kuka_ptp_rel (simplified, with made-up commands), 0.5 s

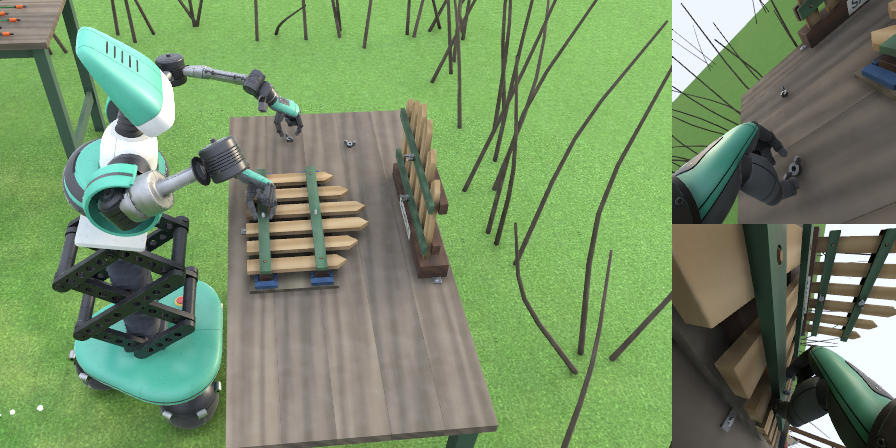R joints 132 4 -119 119 78 -110 86, 414 -95 58, 0 -81 -59, 100 0 0, 14, tips 14 27 124, 15 66 126, 7 45 63, -10 43 56, -21 40 54. L joints 38 76 -22 123 58 -72 42, 510 321 34, 0 1 -100, -100 -5 0, 20, tips 15 -22 124, 15 -71 125, 7 -43 74, -10 -40 66, -21 -39 59. Torso joints 175. Base. Camera 452 -1496 1405, 9 70 -70, 99 -10 2

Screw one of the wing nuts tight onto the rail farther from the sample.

R: GRIP(0.0)
L: PTP_REL {A1 -1.58, A2 0.04, A3 -0.72, A4 -0.13, A5 -1.52, A6 1.81, A7 0.67}
L: GRIP(18.6)
L: SET_thumb({thumb_x -0.9, thumb_y 3.7, thumb_z 0.6})
L: SET_index({index_x -1.4, index_y -3.8, index_z 0.5})
L: SET_middle({middle_x 0.0, middle_y -0.1, middle_z 1.1})
L: SET_ring({ring_x -0.2, ring_y 0.1, ring_z 1.5})
L: SET_little({little_x -0.1, little_y 0.2, little_z 1.6})
